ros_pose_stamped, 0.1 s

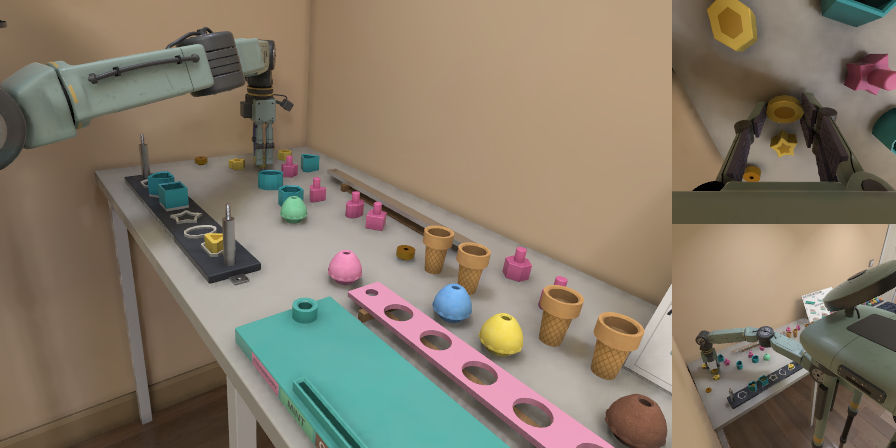R 799 384 31, 0 0 -100, -14 -99 0, 44. Base. Camera 264 -677 370, 55 73 -41, 82 -58 6
pose: {position: {x: 0.7995, y: 0.3840, z: 0.0306}, orientation: {x: -0.998, y: 0.069, z: -0.001, w: 0.002}}
gripper: {position: 0.0438}
base: {forward: 0.0000, left: 0.0000, turn_left: 0.000}

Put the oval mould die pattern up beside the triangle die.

pose: {position: {x: 0.7951, y: 0.3790, z: 0.0586}, orientation: {x: -0.999, y: 0.052, z: -0.001, w: 0.002}}
gripper: {position: 0.0349}
base: {forward: -0.0001, left: -0.0001, turn_left: 0.000}
